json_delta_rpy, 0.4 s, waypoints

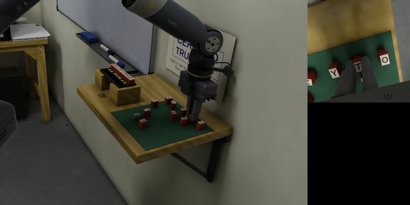R 301 -546 855, -1 1 -100, -80 -60 0, 12. Base. Camera -500 -464 1304, 88 3 -47, 9 -99 9

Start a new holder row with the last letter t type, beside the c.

{"arm": {"position": {"x": -0.2, "y": 0.0, "z": 15.8}, "rotation": {"roll": -0.1, "pitch": 0.0, "yaw": 0.0}, "grip": 0.00}}
